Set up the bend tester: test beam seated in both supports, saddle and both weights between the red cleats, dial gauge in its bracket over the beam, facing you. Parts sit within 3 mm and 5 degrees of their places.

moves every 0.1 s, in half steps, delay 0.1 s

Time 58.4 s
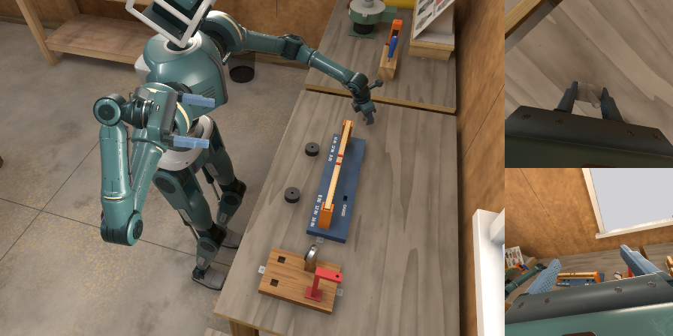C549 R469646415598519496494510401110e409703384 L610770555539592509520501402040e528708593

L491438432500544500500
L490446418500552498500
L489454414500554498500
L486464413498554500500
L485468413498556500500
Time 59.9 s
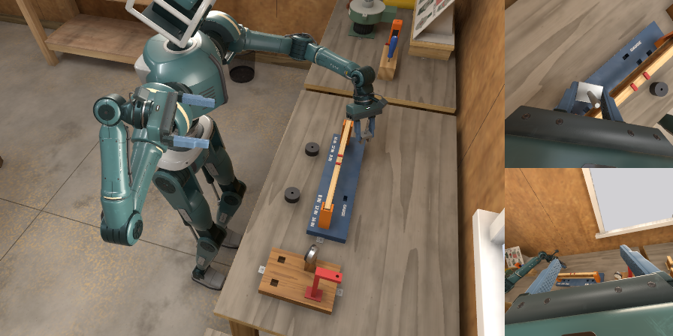C549 R469646415598519496494510401110e409703384 L585742493508592461402500479040e536699575

L424476445498554500500
L422482443498552500500
L429496448500544500500
L442512457500536500500
L463526474500526500500
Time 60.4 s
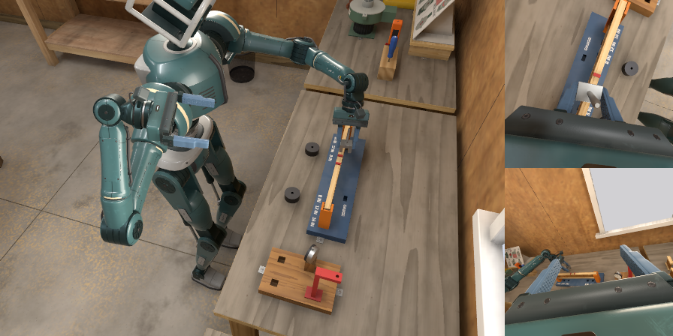C549 R469646415598519496494510401110e409703384 L565739479490591461403499524040e537700567

L483530488500516500500
L495518497498508500500
L498506500
L500498500500500500500
hold
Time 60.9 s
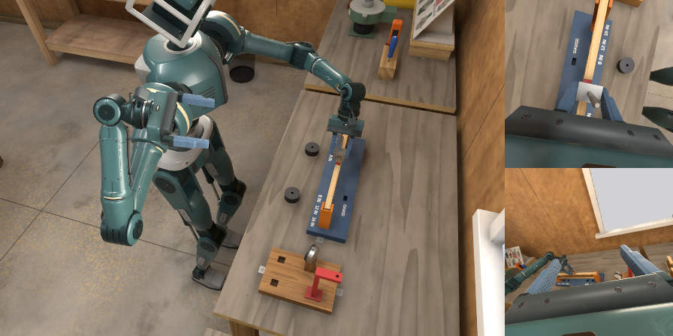C549 R469646415598519496494510401110e409703384 L563744477486591462405499532040e536702565

L500498500
L502502500
L504506499502498501500
L504510499
L502510500
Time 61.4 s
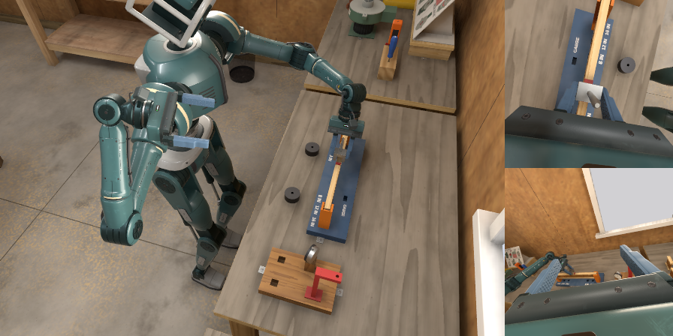C549 R469646415598519496494510401110e409703384 L564745477486592463405498531040e536702564

L500510502
L500508502
L500510502
L500510500
L500510500
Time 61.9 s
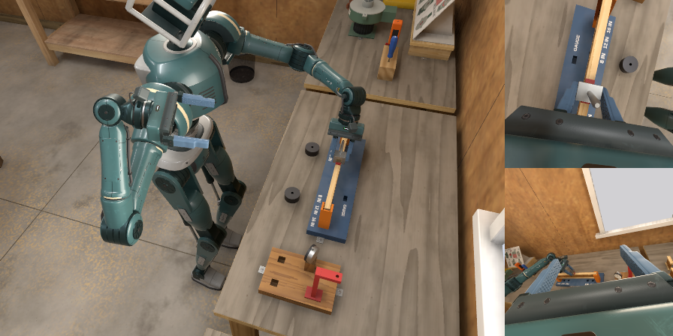C549 R469646415598519496494510401110e409703384 L564748477486592463405498531040e536703564

L500510500
L500510500
L500508500
L500508500
L500510500
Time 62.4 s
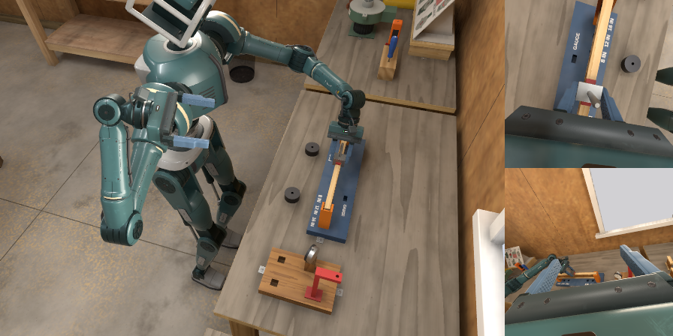C549 R469646415598519496494510401110e409703384 L564751477486592463405498531040e535704564

L500510500
L500508500
hold
hold
L500500500
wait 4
L500498500
hold
hold
hold
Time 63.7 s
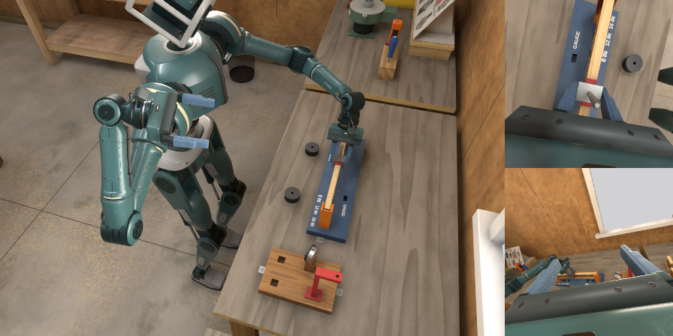C549 R469646415598519496494510401110e409703384 L564753477486592463405498531040e535705563

L500500500500500500516
hold
hold
hold
L500494500
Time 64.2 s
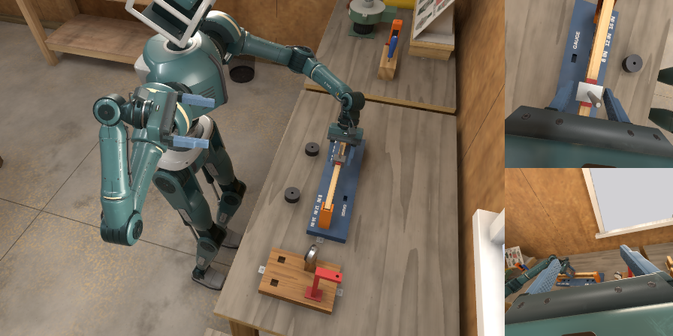C549 R469646415598519496494510401110e409703384 L564753477486592463405498531056e535705563

L500476500
L500452500
L500424500
L498414507500496500500
L490426525502486500500
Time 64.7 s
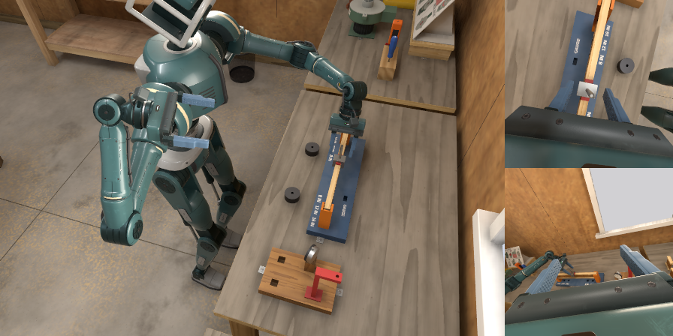C549 R469646415598519496494510401110e409703384 L564737478487592462405499530056e537698565

L482454546504472501524
L479498563504456501500
L476534570504446501500
L475548566504444501500
L478546559504444501500
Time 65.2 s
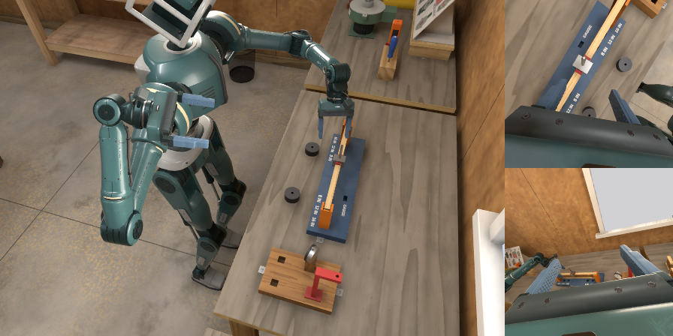C549 R469646415598519496494510401110e409703384 L558738494503593464401499488080e534700584

L481546556504444501500
L482546558507444502500
L481548556507444502500
L481552556505444503500
L481556554503444503500
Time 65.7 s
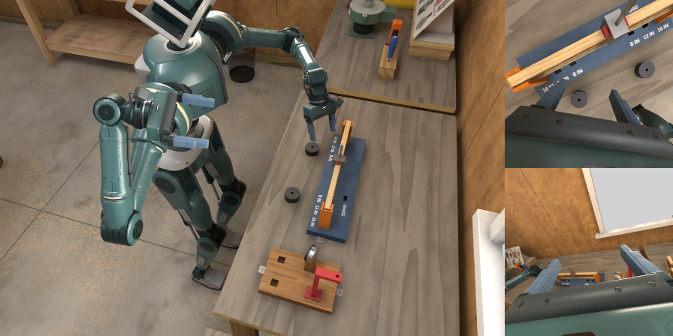C549 R469646415598519496494510401110e409703384 L553751510519595474421500439080e528705597

L482558552503446503500
L484558543505454505500
L487556532503464503500
L492548518502474501500
L497536511502482501500
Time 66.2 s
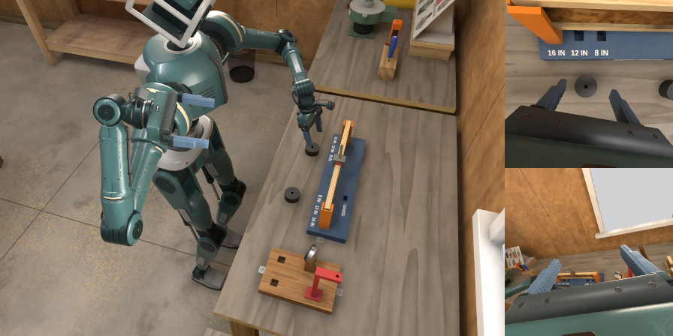C549 R469646415598519496494510401110e409703384 L549766520525596486451500413080e522711602

L499520504
L500506500500498500500
hold
hold
L500518498
L499540496498500499500
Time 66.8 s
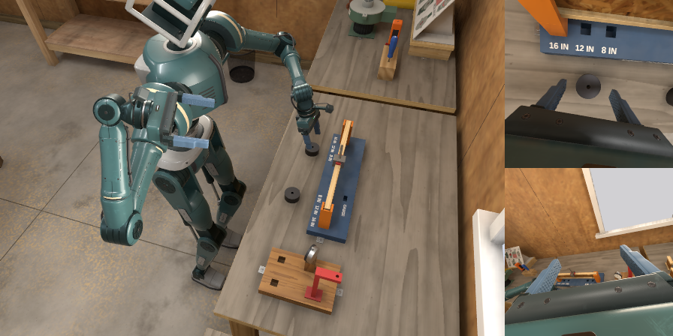C549 R469646415598519496494510401110e409703384 L549769521525596487454500411080e521713601

L500548498
L500546500
L500538500
L500528500
L500514500
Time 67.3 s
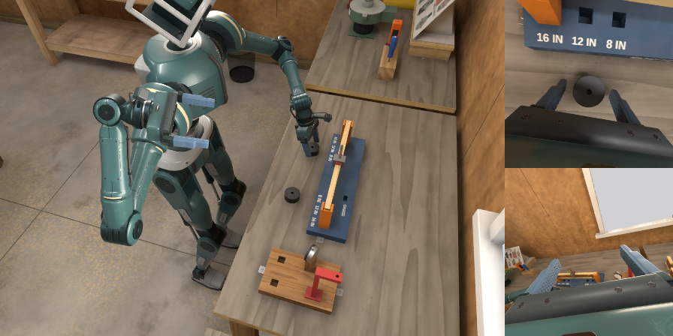C549 R469646415598519496494510401110e409703384 L549781520526596486454500411080e519717600

hold
hold
L500500500500500500460
L500500500500500500460
L500500500500500500460
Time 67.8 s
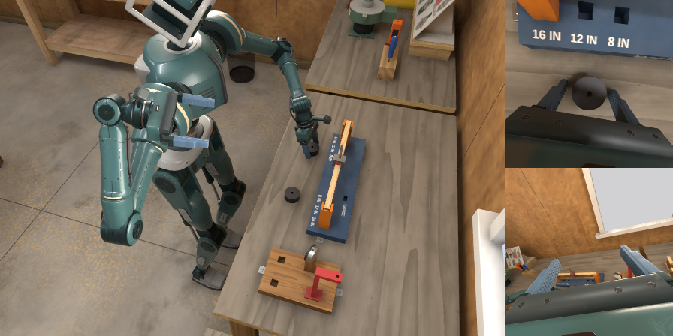C549 R469646415598519496494510401110e409703384 L549782520526596486454500411069e519717600

L500500500500500500460
L500500500500500500460
L500500500500500500490
L500500500500500500490
L500500500500500500490
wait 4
L500484500
L500468500
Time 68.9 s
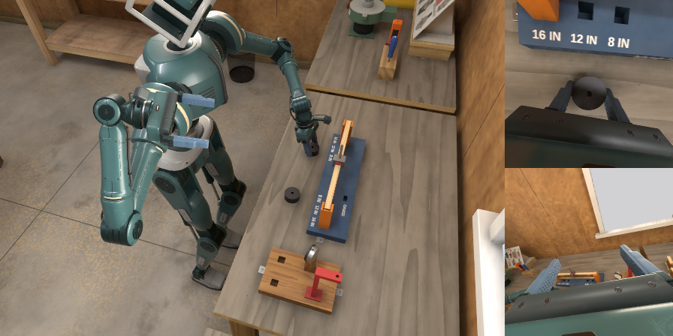C549 R469646415598519496494510401110e409703384 L548782520526596487454500411055e519717601

L503446497500502500500
L503428495500504500500
L503414489500504500500
L504404484500506500500
L510396473500508500500
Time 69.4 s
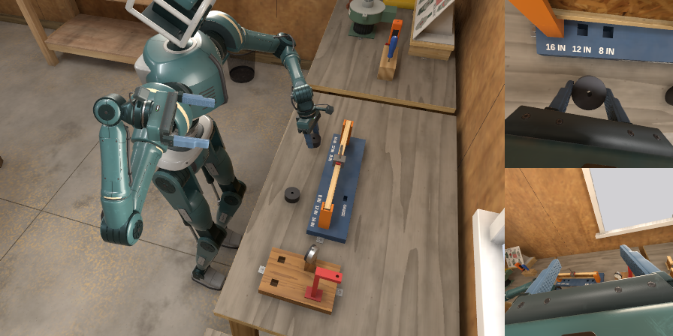C549 R469646415598519496494510401110e409703384 L549764519525596486452500412055e523710600

L516392463500508498500
L518396450500508498500e541460449
L524404438500510500500
L529414427500510500500
L531424418500508500500
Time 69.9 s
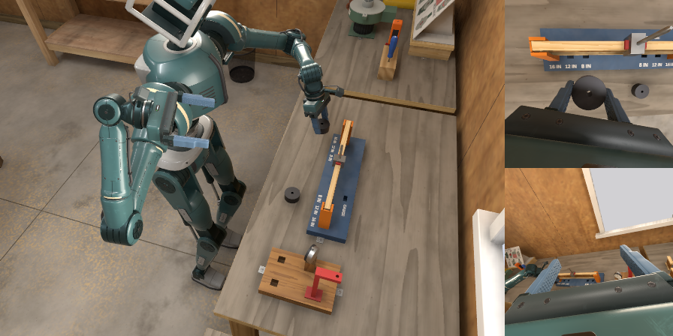C549 R469646415598519496494510401110e409703384 L554737506524596484445500417055e534701585

L534434411500508498500
L534444411498508499500
L532464420498506499500
L528484431500504498500
L518508454
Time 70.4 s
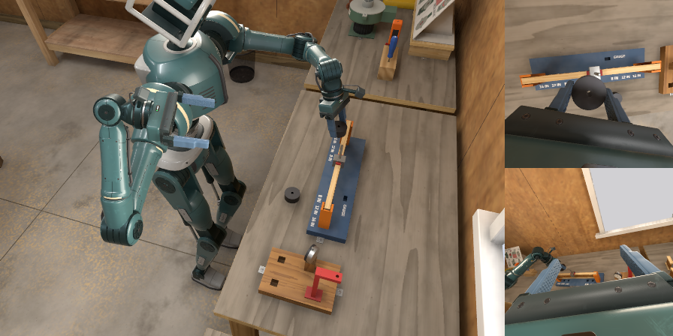C549 R469646415598519496494510401110e409703384 L563723483522596482439500421055e538693561

L509524477498502499500
L503520495
hold
L500498500
hold
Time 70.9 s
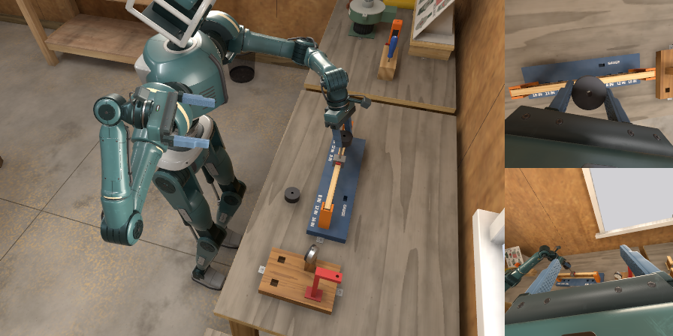C549 R469646415598519496494510401110e409703385 L565726478523596481438499421055e538694559

hold
L498502500502500501500
L498508500
L500508500
L500508500
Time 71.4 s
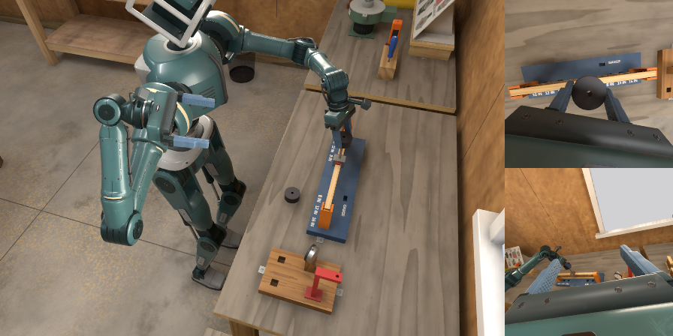C549 R469646415598519496494510401110e409703384 L565728478522596483438500421055e538695558

L498508500
L498508500
L498508500
L500508500
L500508500
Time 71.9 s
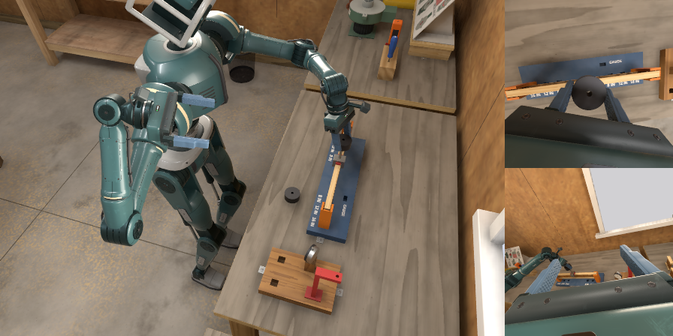C549 R469646415598519496494510401110e409703384 L565731478522596483438500421055e538696559

L500508500
L498508500
L499508502
L499508502
L500508500
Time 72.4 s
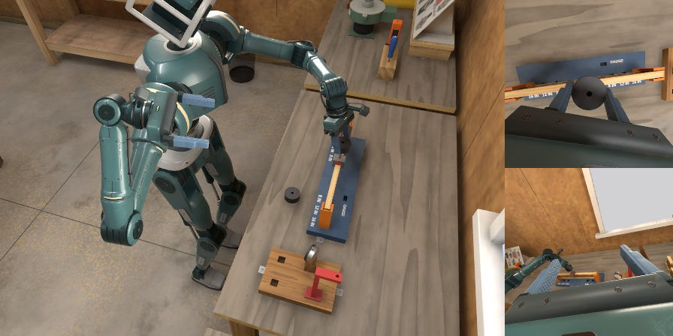C549 R469646415598519496494510401110e409703384 L565734478522596483438500421055e537698559

L500508500
L500508500
L498508500
L498508500
L500508500
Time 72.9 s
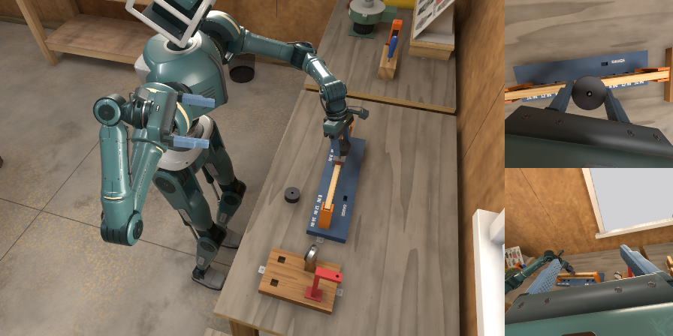C549 R469646415598519496494510401110e409703385 L565737478522596483438500421055e537699560

L500508500
L498508500
L498508500
L500508500
L500508500
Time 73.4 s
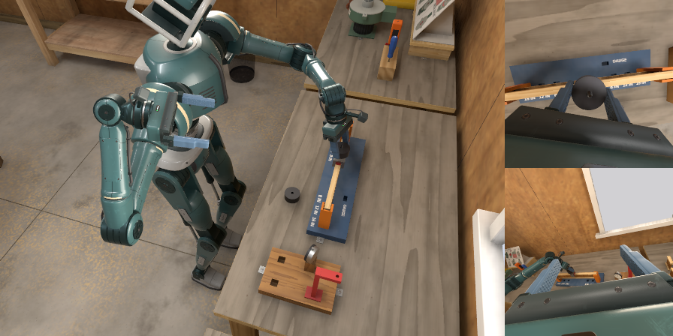C549 R469646415598519496494510401110e409703384 L565740478522596483438500421055e536700560

L498508500
L498508500
L500508500
L500508502
L498508500
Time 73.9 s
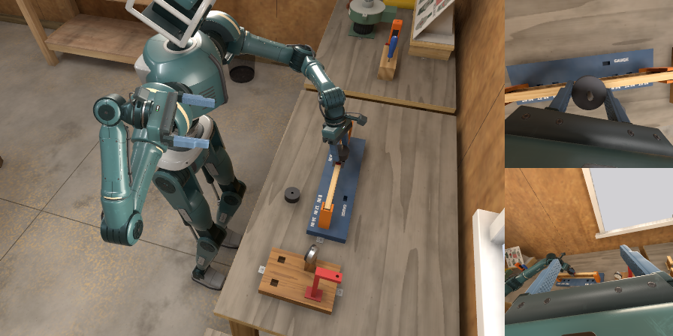C549 R469646415598519496494510401110e409703384 L565744478522596483438500421055e536702560

L498508500
L500508500
L500508500
L500508500
L499508502
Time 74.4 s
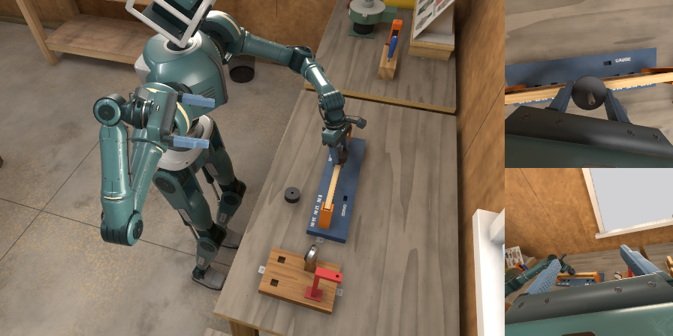C549 R469646415598519496494510401110e409703385 L565746478522596482438500421055e536703560

hold
L500508502502500501500
hold
hold
L500498500500500500500
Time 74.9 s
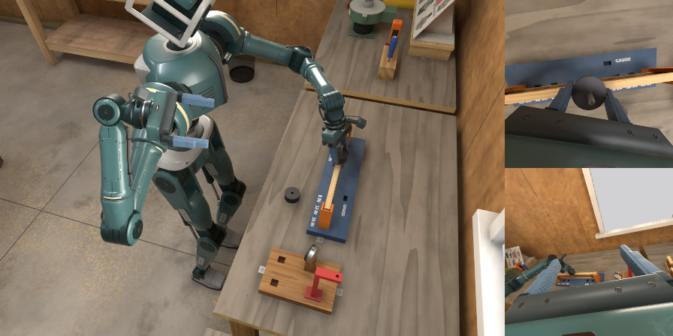C549 R469646415598519496494510401110e409703385 L565746478522596482438500421055e536703560

hold
hold
hold
L500500500500500500517
hold
hold
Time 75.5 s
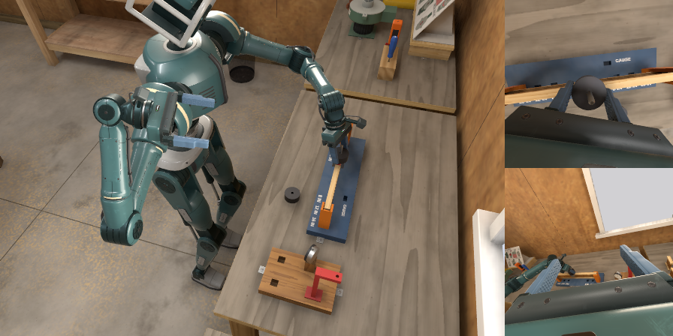C549 R469646415598519496494510401110e409703384 L565746478522596482438500421065e536703560

hold
L500496500
L500478500
L498454500
L498426500
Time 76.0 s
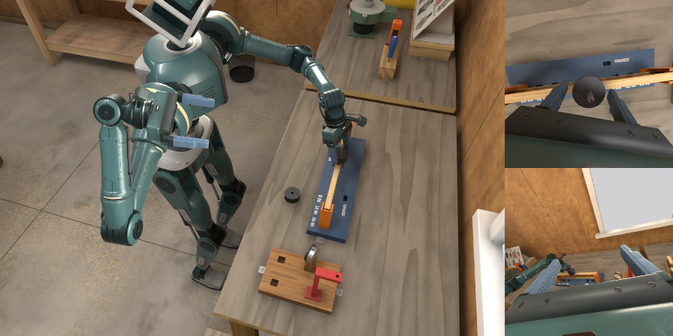C549 R469646415598519496494510401110e409703385 L565741478522596482438500421072e536701560

L487424505502502500500
L448468515500508500500
L417520523500514500508
L408556521500518498500
L409572508498520499500
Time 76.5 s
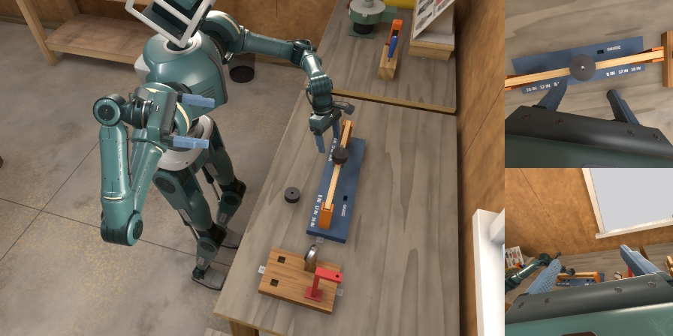C549 R469646415598519496494510401110e409703385 L550737482522595480431501428080e536701566

L414580486498520499500
L421580464498520499500
L431576445498520499500
L443570438498518499500
L455562445498516500500
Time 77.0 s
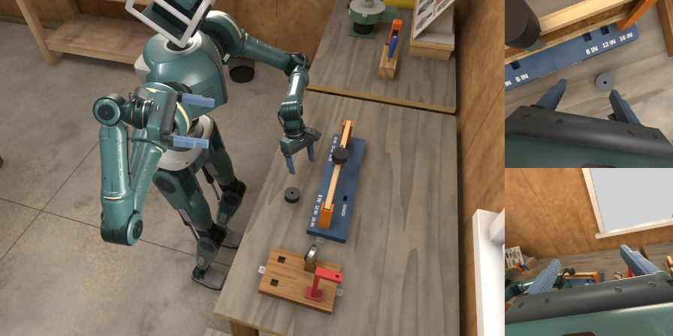C549 R469646415598519496494510401110e409703384 L530758471520595474419501442080e531713559

L467554457498512500500
L479546472498506500500
L490534484498504500500
L496516493
hold
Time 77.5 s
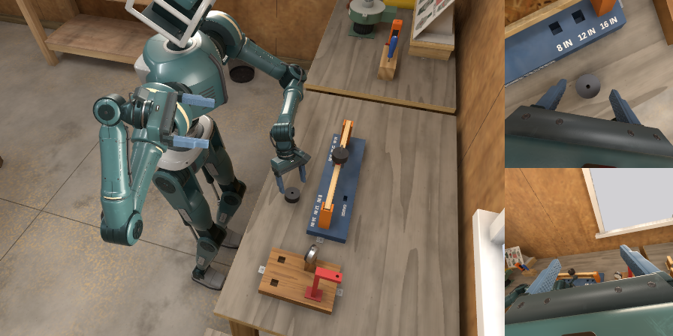C549 R469646415598519496494510401110e409703384 L524769464517594472415500447080e528718553

L500500502
hold
hold
L501520498498500499500
L501540496
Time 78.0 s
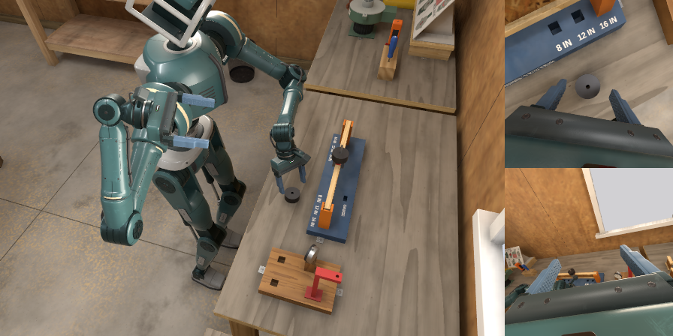C549 R469646415598519496494510401110e409703385 L524770464518594471415500447080e528719554

L501548498
L501546498
L500538498
L500528500
L500516500
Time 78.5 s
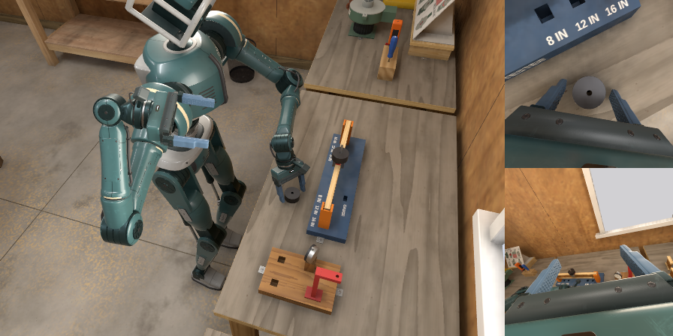C549 R469646415598519496494510401110e409703384 L525782463518594471415500447080e525723554

hold
L500500500
L500500500500500500460
L500500500500500500460
L500500500500500500460
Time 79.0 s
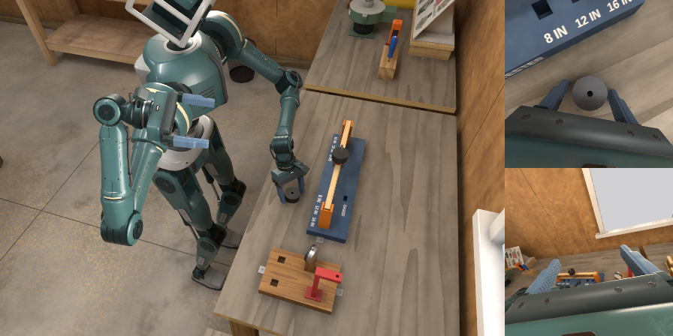C549 R469646415598519496494510401110e409703385 L525782463518594471415500447065e525723554

L500500498500500500460
L500500500500500500460
L500500500500500500490
L500500500500500500490
L500500500500500500490
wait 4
L500484500
L500468500
L503446497498498500500
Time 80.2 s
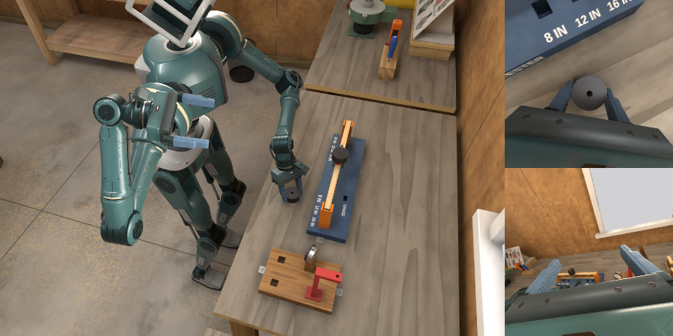C549 R469646415598519496494510401110e409703384 L525780463518594471415500447056e525722554

L502432501498496500500
L509416504500494500500
L514406507500492500500
L525398508500490500500
L534394512500490500500
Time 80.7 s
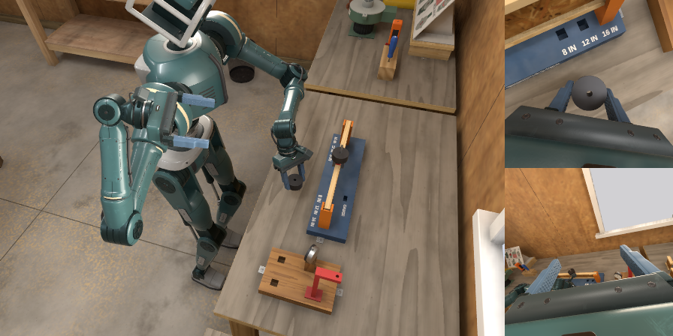C549 R469646415598519496494510401110e409703384 L527759464519594472418500443056e531713554

L545396516500488498500
L559402520500486498500
L570412524500488500500
L579422528500488500500
L586434530500488498500
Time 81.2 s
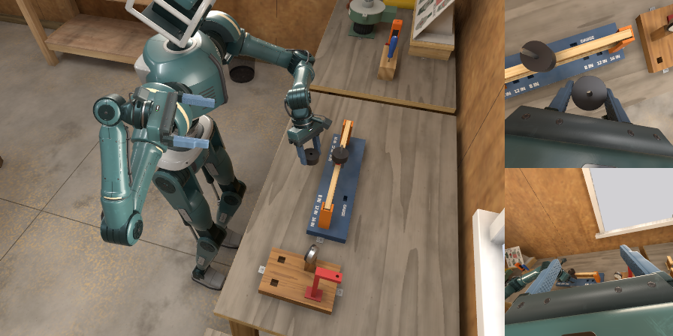C549 R469646415598519496494510401110e409703385 L543733470523594474425500434056e536700557

L586444530498490499500
L579464528500492500500
L568484524500492500500
L545508516
L520522507500498498500
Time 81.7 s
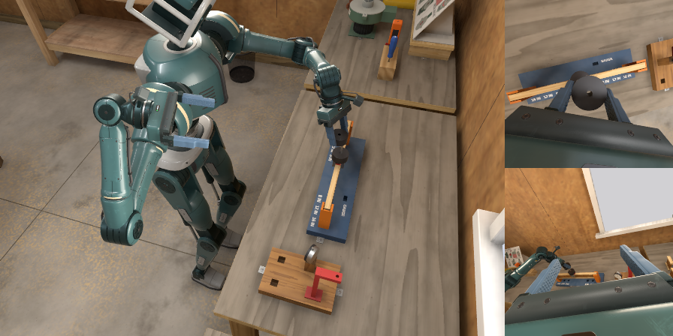C549 R469646415598519496494510401110e409703385 L564724477525594476431499427056e538695562

L505518503500498498500
hold
hold
hold
L500502498
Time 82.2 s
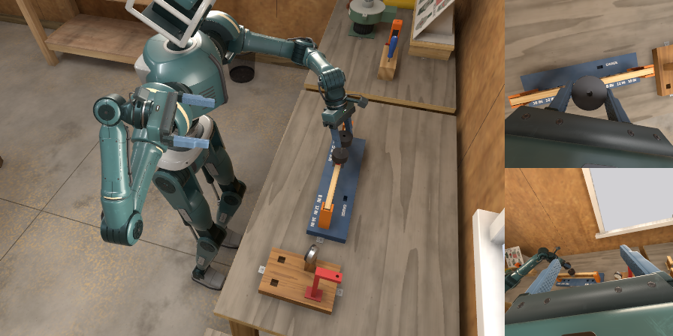C549 R469646415598519496494510401110e409703384 L565727478526594476432500427056e538696562

L498508499502500500500
L498510499
L498508500
L500508500
L500508500
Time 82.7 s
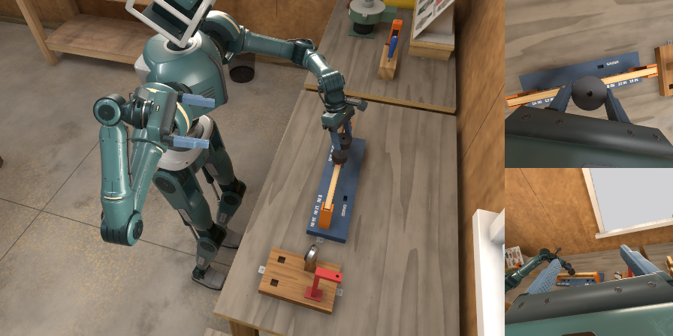C549 R469646415598519496494510401110e409703384 L565730478526594477432500427056e537697562

L498508500
L498508500
L500508502
L500508502
L500508500
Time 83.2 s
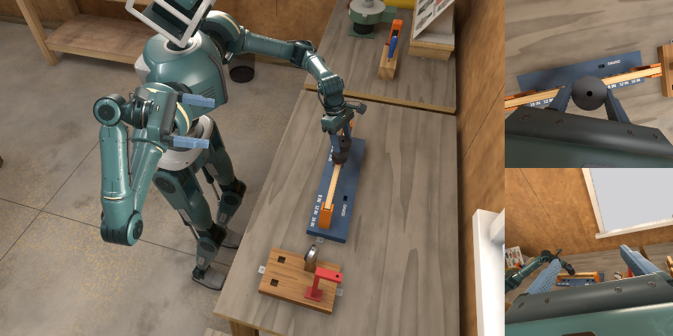C549 R469646415598519496494510401110e409703384 L565733478526594477432500427056e537699562

L500508500
L498508500
L498508500
L500508500
L500508500
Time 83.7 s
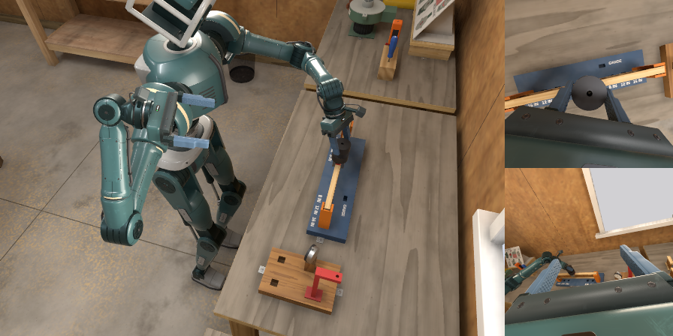C549 R469646415598519496494510401110e409703385 L565736478526594477432501427056e537700563

L500508500
L500508500
L498508500
L499508502
L500508502
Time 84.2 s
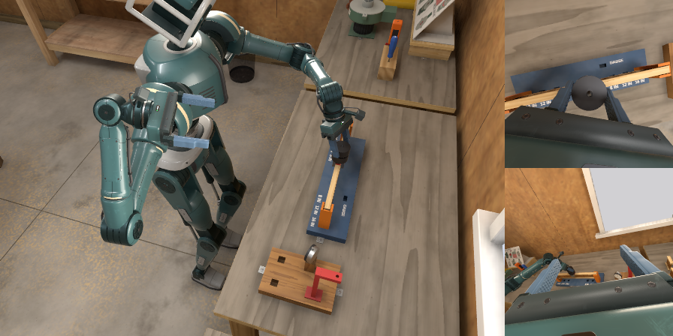C549 R469646415598519496494510401110e409703384 L565739478526594477432501427056e536702563

L500508500
L500508500
hold
hold
L500498500
hold
